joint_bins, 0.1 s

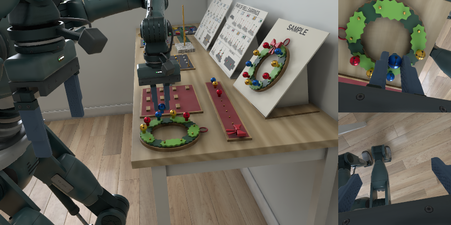R joints 115 79 -88 136 -67 105 -120, 281 -289 1045, 0 0 -100, 0 -100 0, 110. L joints 100 32 -105 117 93 -78 7, 373 90 905, 0 1 -100, -97 -23 0, 20. Torso joints 360. Base. Camera 503 -670 1253, -13 89 -43, 99 11 -7

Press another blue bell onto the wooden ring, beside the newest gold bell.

128 128 128 128 128 128 128 255 125 120 127 129 124 130 139 25 128 128 128 128
